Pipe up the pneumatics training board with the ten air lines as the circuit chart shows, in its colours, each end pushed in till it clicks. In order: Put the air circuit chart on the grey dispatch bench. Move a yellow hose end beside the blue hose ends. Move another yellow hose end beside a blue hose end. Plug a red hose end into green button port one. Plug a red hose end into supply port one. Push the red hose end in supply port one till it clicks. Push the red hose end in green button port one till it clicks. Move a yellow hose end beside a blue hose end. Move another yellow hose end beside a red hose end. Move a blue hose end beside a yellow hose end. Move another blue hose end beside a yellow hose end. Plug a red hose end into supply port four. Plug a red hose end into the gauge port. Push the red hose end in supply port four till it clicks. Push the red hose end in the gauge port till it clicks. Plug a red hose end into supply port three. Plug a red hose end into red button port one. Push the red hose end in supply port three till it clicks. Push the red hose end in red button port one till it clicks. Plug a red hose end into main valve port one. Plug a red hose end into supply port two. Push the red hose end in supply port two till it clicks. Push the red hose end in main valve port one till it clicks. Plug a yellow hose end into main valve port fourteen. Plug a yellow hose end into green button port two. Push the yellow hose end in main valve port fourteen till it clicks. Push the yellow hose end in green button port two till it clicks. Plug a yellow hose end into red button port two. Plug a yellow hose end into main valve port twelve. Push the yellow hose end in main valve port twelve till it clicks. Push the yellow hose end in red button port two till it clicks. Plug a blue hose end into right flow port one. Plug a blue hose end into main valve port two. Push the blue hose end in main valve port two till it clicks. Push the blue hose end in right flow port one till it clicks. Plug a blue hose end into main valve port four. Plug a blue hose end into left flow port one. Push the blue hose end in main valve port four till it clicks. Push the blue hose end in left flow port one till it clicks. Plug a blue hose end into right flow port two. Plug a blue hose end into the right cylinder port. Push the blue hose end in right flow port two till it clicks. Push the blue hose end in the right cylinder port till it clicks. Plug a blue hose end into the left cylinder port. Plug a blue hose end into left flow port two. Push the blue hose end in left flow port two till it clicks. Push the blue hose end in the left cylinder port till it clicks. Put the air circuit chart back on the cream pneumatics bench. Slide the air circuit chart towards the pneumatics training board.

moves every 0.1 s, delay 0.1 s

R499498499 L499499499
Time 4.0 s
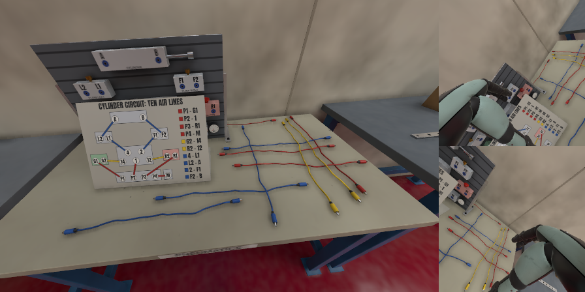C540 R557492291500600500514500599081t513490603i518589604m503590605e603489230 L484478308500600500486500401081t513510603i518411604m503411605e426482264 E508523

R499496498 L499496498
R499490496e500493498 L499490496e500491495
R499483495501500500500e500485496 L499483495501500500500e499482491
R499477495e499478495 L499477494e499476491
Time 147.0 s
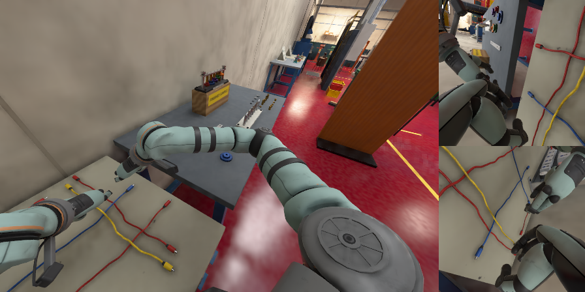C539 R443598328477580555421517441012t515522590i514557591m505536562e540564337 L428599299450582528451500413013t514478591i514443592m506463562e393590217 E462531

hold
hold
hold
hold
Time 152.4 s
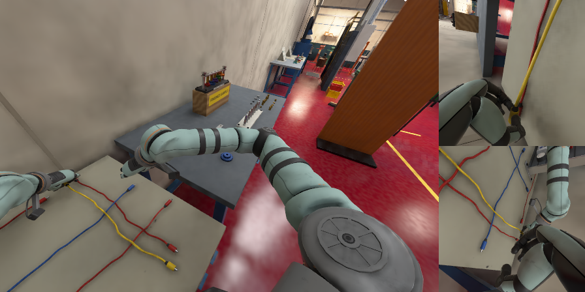C539 R449598331490581558408515463012t515522590i514557591m505536562e544564337 L375623331448582525457500410003t515472590i516452592m506463556e397587228 E462531

R518498508499525502500 L508482490500494500500m500500498
R517498508500524501500 L508484490500493500500
R517498509500524501500 L508487490500491500500
R517498509500525502500 L508488489500490500500m500499498
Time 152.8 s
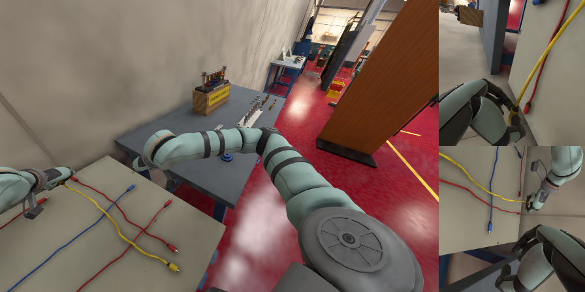C539 R457598335510581558401512500012t515522590i514557591m505536562e544562337 L378616327446582519467500406003t515472591i516452592m506463554e395587224 E462531

R517498509501525502500 L509489488500489500500
R518499509501525502500 L509491488500488500500
R518498509501525502500 L509491489500488500500
R518498509501525502500 L509491489500488500500
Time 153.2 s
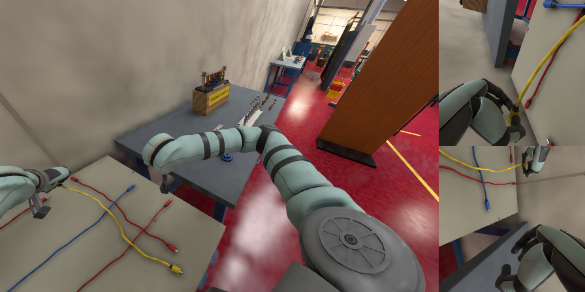C539 R466598340527582551407508537012t515522590i514557591m505536562e543560338 L381613322444582510483501401003t515472591i516452592m506462552e396589223 E462531

R518498509501525501500 L509491489499488500500
R518499509501525501500 L509491488499487500500
R517498510502525501500 L509491488500487500500
R518498510502525501500 L509491489500488500500
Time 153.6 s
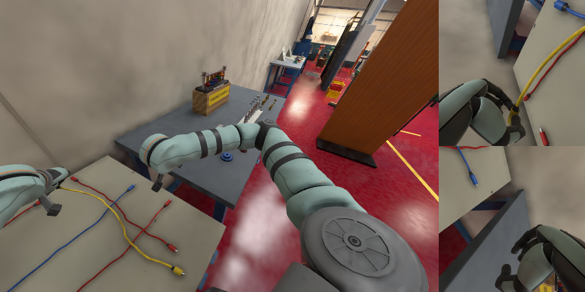C539 R473598343541582541424505565012t515522590i514557591m505536562e542557338 L384610318443582500500500400003t515472591i516452592m506462552e397591224 E462531

R518498509502525501500 L509491489500488500500
R518498509501525501500 L509491489499488500500
R517498509501523501500 L509492489499489500500
R515498508502520501500 L508493490500490501500
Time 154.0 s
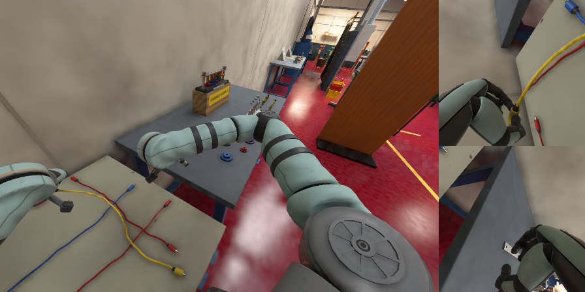C539 R482598348553582523458502591012t515522590i514557591m505536562e540547338 L388606312444582489520500402003t515472590i516452592m506462552e402595227 E462531

R511498505501515500500e494484498 L506494493500492501500
R507498502501509500500e495487498 L504496495499495500500
R503498500501504500500 L502497497
R501498500500501500500
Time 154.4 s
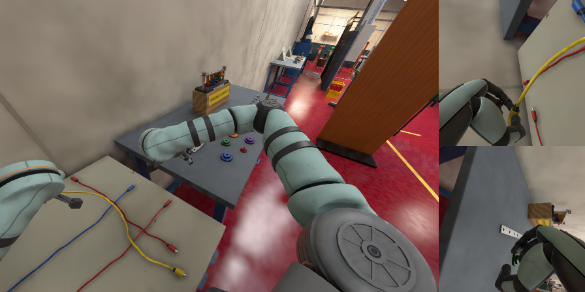C539 R486598350556582514476500597012t515522590i514557591m505536562e538542337 L390604309445582483530500405003t515472590i516452592m506462552e404596228 E462531

hold
hold
hold
Re500511501
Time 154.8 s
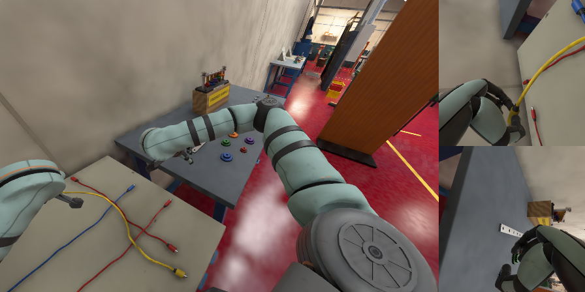C539 R486598351556582513477500597012t515522590i514557591m505536562e538542337 L391604309445582483530500405003t515472590i516452592m506462552e404596229 E462531

Re501522502
Re503527502
Re502526501
Re500519500
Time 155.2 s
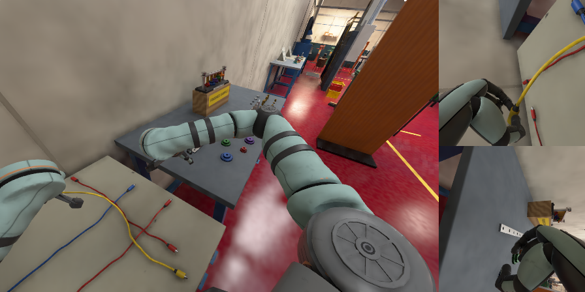C539 R486598351556582513477500597012t515522590i514557591m505536562e540551338 L391604309445582483530500405003t515472590i516452592m506462552e404596229 E462531

hold
hold
hold
B497502501
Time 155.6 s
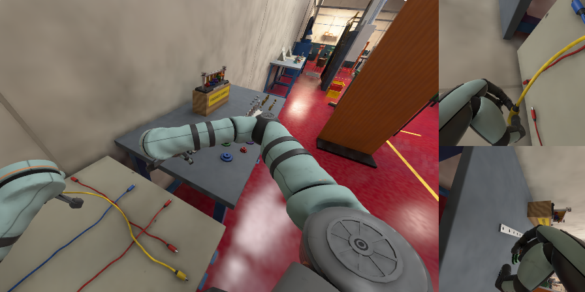C539 R486598351556582513477500597012t515522590i514557591m505536562e540553338 L391605309445582483530500405003t515472590i516452592m506462552e404596229 E462531

B491507503
B482513507
R500495494 B472520511
B464526513
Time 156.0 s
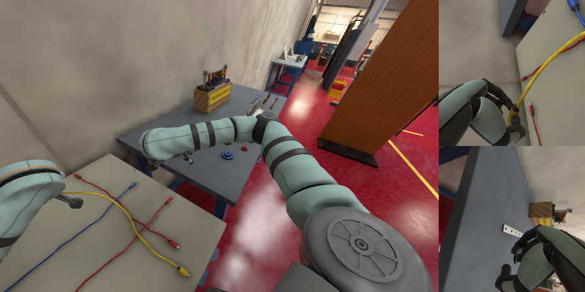C540 R486599350556582513477501597012t515522590i514557591m505536562e540552335 L391605308445582482530499405003t515472590i516452592m506462552e404596226 E462531

L500497495501500500500 B457530515
B452533518
B450536519
B448538519
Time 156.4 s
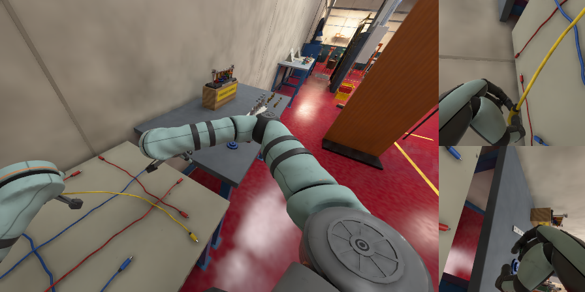C539 R486598350556582513477500597012t515522590i514557591m505536562e539552334 L391604309445582483530500405003t515472590i516452592m506462552e404596224 E462531

B448537519
B450535519
B454532517
B459529515
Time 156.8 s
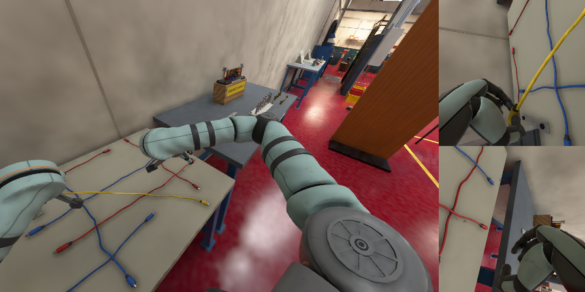C539 R486598351556582514477500597012t515522590i514557591m505536562e540553336 L391604310445582483530501405003t515472590i516452592m506462552e405596226 E462531

B466524513
B475518510
B484512506
B493506502
